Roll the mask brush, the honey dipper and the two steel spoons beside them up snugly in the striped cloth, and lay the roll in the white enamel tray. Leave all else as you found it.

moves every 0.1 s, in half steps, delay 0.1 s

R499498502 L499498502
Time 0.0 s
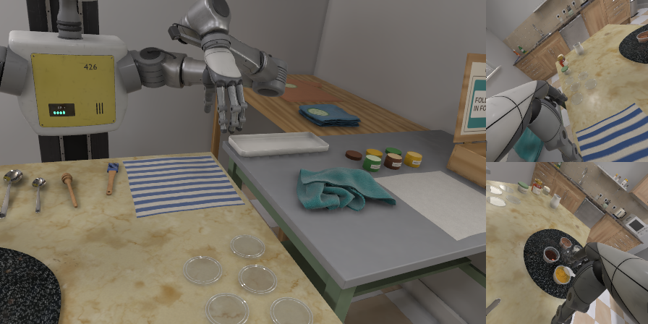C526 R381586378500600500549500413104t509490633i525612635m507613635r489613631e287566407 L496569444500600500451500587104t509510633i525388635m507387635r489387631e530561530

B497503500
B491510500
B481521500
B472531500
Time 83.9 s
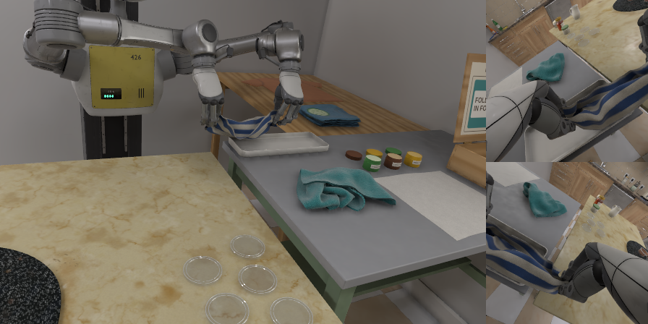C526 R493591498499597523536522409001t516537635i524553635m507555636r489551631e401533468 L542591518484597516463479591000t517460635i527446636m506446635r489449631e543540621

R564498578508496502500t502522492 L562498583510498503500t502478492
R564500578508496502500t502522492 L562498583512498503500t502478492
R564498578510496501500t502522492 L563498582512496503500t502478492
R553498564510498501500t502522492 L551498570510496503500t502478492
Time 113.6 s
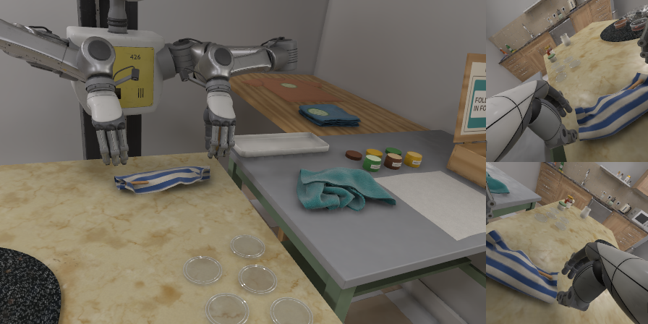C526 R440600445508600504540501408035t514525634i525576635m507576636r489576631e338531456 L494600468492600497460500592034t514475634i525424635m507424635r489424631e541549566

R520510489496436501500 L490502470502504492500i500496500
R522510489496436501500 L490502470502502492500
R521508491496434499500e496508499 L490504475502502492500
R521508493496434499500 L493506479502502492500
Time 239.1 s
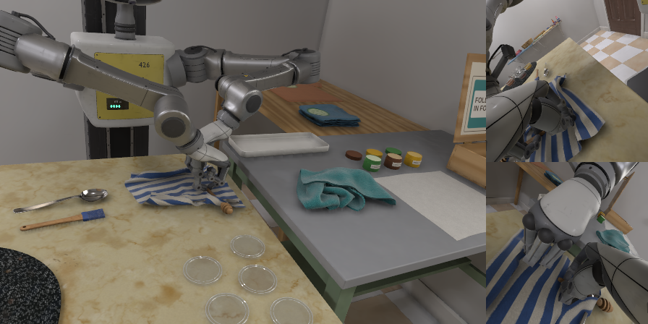C526 R495620450500600500587500549000t518542624i519559624m507548567r489547560e392539432 L486618471499600501585500553000t518452634i526446636m506447634r489449631e559554553

Rt502517492 Lt502482492
R501498496t502517492 Lt502482492
R504496493t502517492 Lt502482492
R505494489t502517492 Lt502482492
R505494489t502517492 Lt502482492
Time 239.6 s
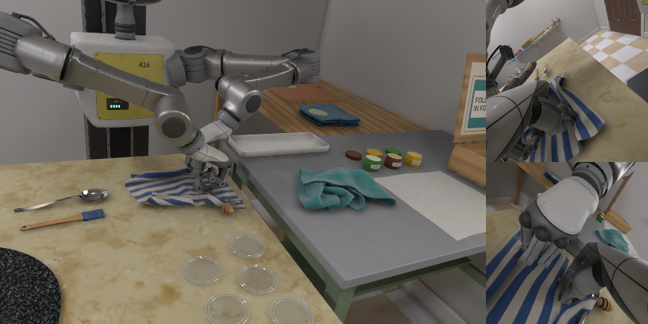C526 R496620449500600500587500549000t518542624i519559624m507548567r489547560e393539432 L486618471499600501585500553000t518452634i526446636m506447634r489449631e559554553

R506496487t502517492 Lt502482492
R506498487t502517492 Lt502482492
R505500489t502517492 Lt502482492
R505498489t502517492 Lt502482492
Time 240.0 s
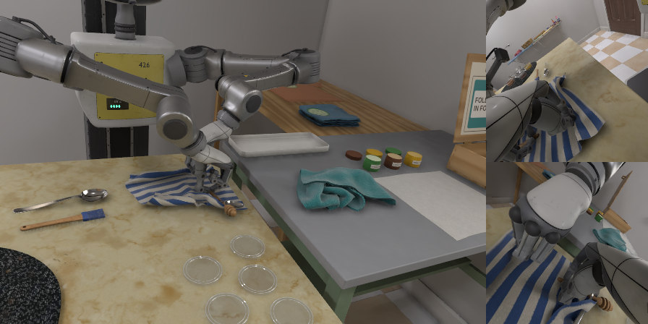C526 R497619446500600501587500549000t518542624i519559624m507548567r489547560e393541431 L486618471499600501585500553000t518452633i526446636m506447634r489449631e559554553

R507498489t502517492 Lt502482492
R508498488t502517492 Lt502482492
R506500487t502517492 Lt502482492
R503500488t502517492 Lt502482492
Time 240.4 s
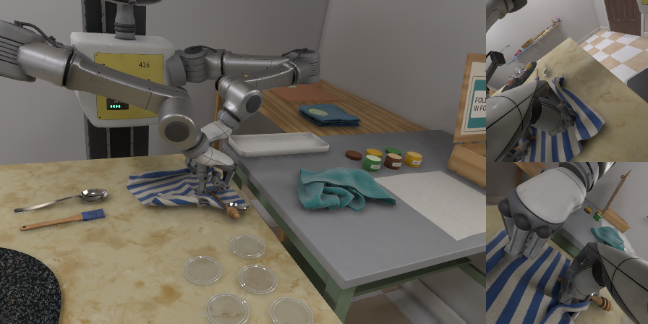C526 R499619444500600501587500549000t518542624i519559624m507548567r489547560e394543431 L486618471499600501585500553000t518452633i526446636m506447634r489449631e559554553

R505498491t502517492 Lt502482493
R505498491t502517492 Lt502482492
R505498491t502517492 Lt502482492
R503498490t502517492 Lt502482492
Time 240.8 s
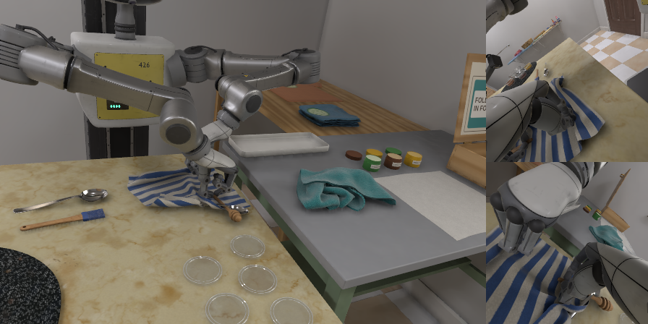C526 R500619442500600500587500549000t518542624i519559624m507548567r489547560e395545431 L486618471499600501585500553000t518452634i526446636m506447634r489449631e559554553

R502498494t502517492 Lt502482492
Rt502517492 Lt502482492
Rt502517492 Lt502482492
Rt502517492 Lt502482492
Rt502517492 Lt502482492
Rt502517492 L499510502t502482492
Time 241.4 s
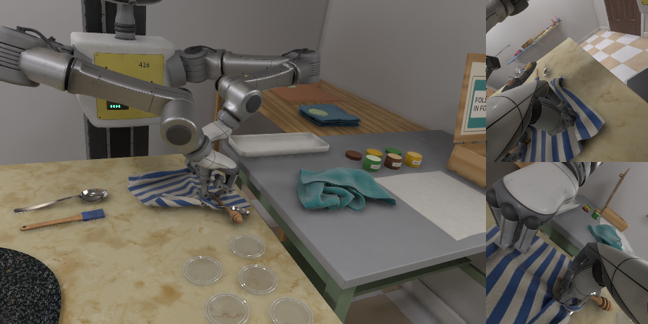C526 R500619441500600500587500549000t518542624i519559624m507548567r489547560e396546431 L486618471499600501585500552000t518452633i526446636m506447634r489449631e559554553

Rt502517492 L503492503t502482492
Rt502517492 L509470507t502482493
Rt502517492 L512450508t502482493
Rt502517492 L512444509t502482493
R498498501t502517492e498526493 L509462507t502482492
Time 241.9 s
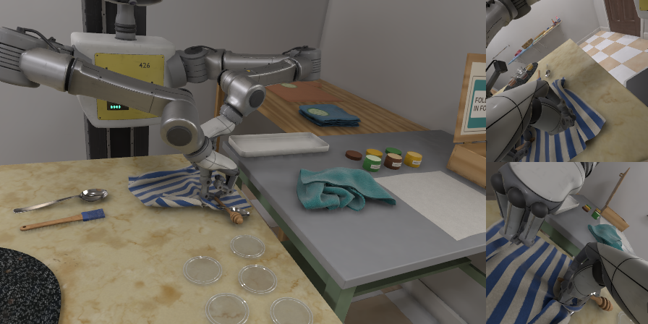C526 R501619440500600501587500549000t518542624i519559624m507548567r489547560e396545431 L488613472500600501585500553000t518452634i526446636m506447634r489449631e559551555

Rt502517492e490558485 Lt502482492
Rt502517492e484582481 Lt500496498i498503498m500499500r500496500
Rt502517492e488594484 Lt500495498i498504498
Rt502517492e494596490 Lt501488495i497509496m500502499
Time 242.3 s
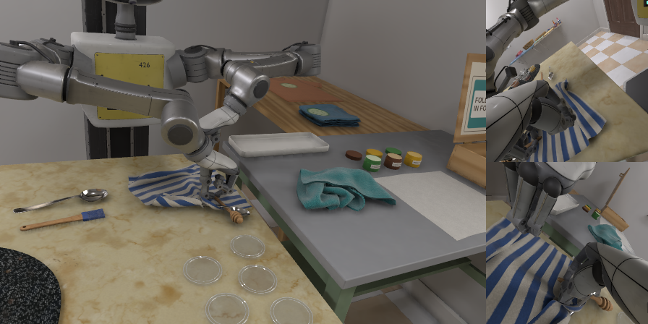C526 R500619440500600500587500549000t518542624i519559624m507548567r489547560e393554428 L490608473500600501585500553000t518452634i526445636m506446634r489448631e559549557

Rt502517492e501598496 Lt501489496i497509496e500506494
Rt502517492e503598503 L499496502t500498499i499504498m500500501
R500498500500504500500t502517492e505566505 L511484507500494500500t500499500i499503499e501488513
R502500501500510500500t502517492e503530503 L523470513501486498500t500500499e500478529
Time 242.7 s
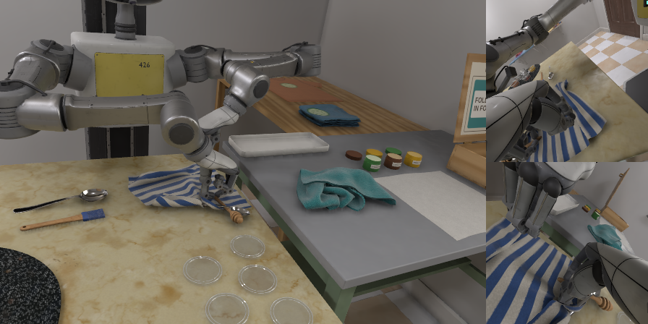C526 R500619440500600501587500549000t518542624i519559624m507548567r489547560e392574427 L490608473500600501585500553000t518451633i525443636m506446634r489445631e559549557

R503496503498516499500t502517492 L536456518501480498500t500499499m500500499e500470544
R503498503498518499500t502517492 L544458522502478499500
R504498501500520500500t502517492 L547460523502478499500
R505500497500522500500t502517492 L547462523503476497500
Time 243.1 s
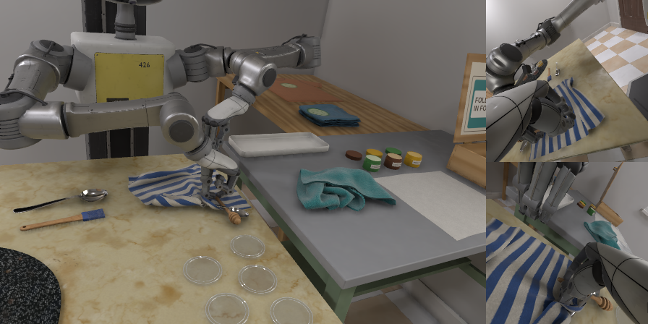C526 R501619440500600500591500542000t518542624i519559624m507548567r489547560e392577427 L496602475500600501579499561000t518453633i526443636m506445635r489445631e559544566

R505500497498524499500t502517492 L546460521503476497500
R506498500499524498500t502517492 L546460521503476497500
R507496498501526498500t502517492 L547460523502476499500
R507498496500528500500t502517492 L547460523502476499500t500499499
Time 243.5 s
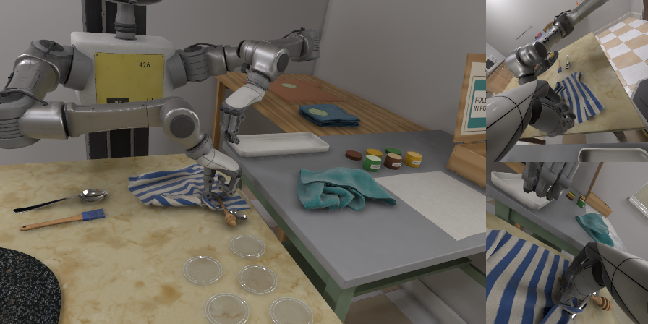C526 R503619440500600500597500524000t518542624i519559624m507548567r489547560e392577427 L507593481501600503566497575000t518453633i526443636m506445634r489445631e559540577

R509500496500528500500t502517492 L546462521501478496500i500503499
R509500496498528499500t502517492 L543468518503478497500
R508498494498530499500t502517492 L540474513502476499500
R508498492500530500500t502517492 L537478510502476499500i499502499
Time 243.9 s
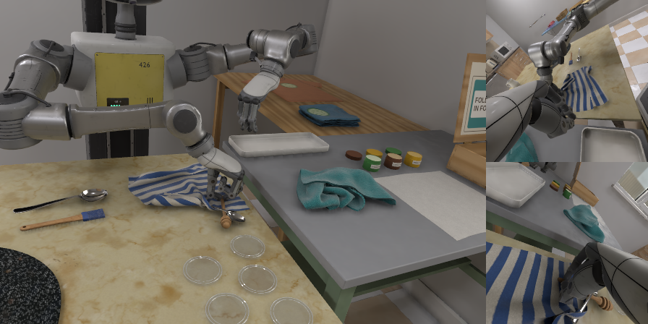C526 R505619439500600500600500504000t518542624i519559624m507548567r489547560e393577427 L517586485502600505553495585000t518454633i526444636m506445634r489445631e558538586

R510498492500530500500t502517492 L534482505502476499500
R510498492500528500500t502517492 L532486503503476497500
R508498492498528499500t502517492 L532490503503476497500
R507498489498528499500t502517492 L532490505501476498500
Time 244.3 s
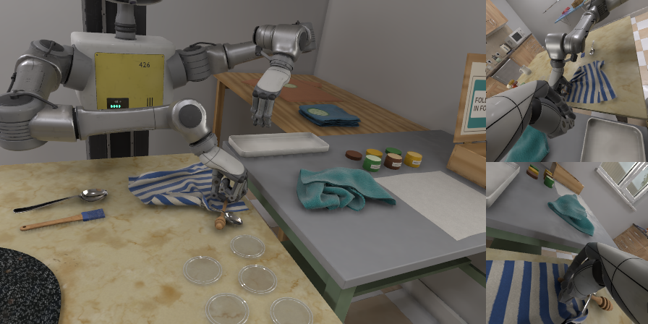C526 R508619437500600501599501483000t518542624i519559624m507548567r489547560e395578428 L525582486501600507537493593000t518454633i526444636m506445634r489445631e557537590

R509498490498528499500t502517492 L530488504501476498500
R509498490501526498500t502517492 L530488504502476499500
R507498489500524500500t502517492 L531488502502478499500
R505498489500524500500t502517492 L531490502502478499500t500499500
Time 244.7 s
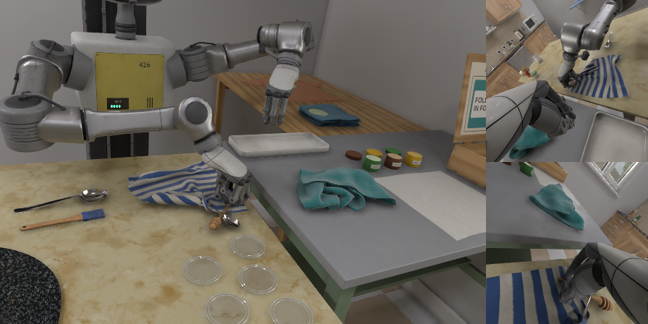C526 R510619435500600501593500464000t518542624i519559624m507548567r489547560e398579430 L532580487501600508520492598000t518454633i526444636m506445634r489445631e556537593

R505498491498522499500t502517492e517496507 L520492501501484498500e498494501
R505498491498520499500t502517492 L508494502
R503496490498518499500t502517492 L498496501
R502498492500516500500t502517492
